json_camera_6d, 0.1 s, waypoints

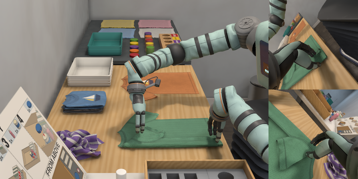R 21 128 1241, 0 92 40, 0 40 -92, 33, tips 12 18 105, 18 62 105, 3 65 105. L 271 154 1205, -1 92 40, 9 40 -91, 30, tips 12 -18 105, 17 -61 105, 3 -61 105. Base. Camera 662, 0 -92 -40
{"right": {"position": [0.021, 0.128, 1.241], "rotation": [1.000, -0.002, 0.001, 0.001, 0.397, -0.918], "gripper": 0.033, "thumb": [0.012, 0.018, 0.105], "index": [0.018, 0.062, 0.105], "middle": [0.003, 0.065, 0.105]}, "left": {"position": [0.271, 0.154, 1.205], "rotation": [0.996, -0.030, 0.083, 0.088, 0.396, -0.914], "gripper": 0.030, "thumb": [0.012, -0.018, 0.105], "index": [0.017, -0.061, 0.105], "middle": [0.003, -0.061, 0.105]}, "base": [0.000, 0.000, 0.000]}

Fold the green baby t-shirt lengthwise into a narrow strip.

{"right": {"position": [0.019, 0.130, 1.239], "rotation": [1.000, 0.000, 0.000, 0.000, 0.402, -0.916], "gripper": 0.030, "thumb": [0.013, 0.019, 0.105], "index": [0.018, 0.061, 0.105], "middle": [0.003, 0.061, 0.105]}, "left": {"position": [0.272, 0.154, 1.205], "rotation": [0.997, -0.030, 0.078, 0.083, 0.390, -0.917], "gripper": 0.030, "thumb": [0.012, -0.018, 0.105], "index": [0.017, -0.061, 0.105], "middle": [0.003, -0.061, 0.105]}, "base": [0.000, 0.000, 0.001]}
